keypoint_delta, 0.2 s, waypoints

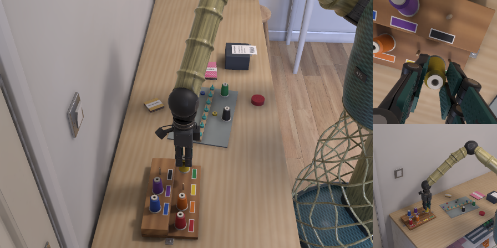R -5 950 904, 1 100 2, 6 -2 100, 26. Base. Camera 1080, 0 67 75, 100 0 0

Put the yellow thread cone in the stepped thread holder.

R499516472499499502498500493 B500500500
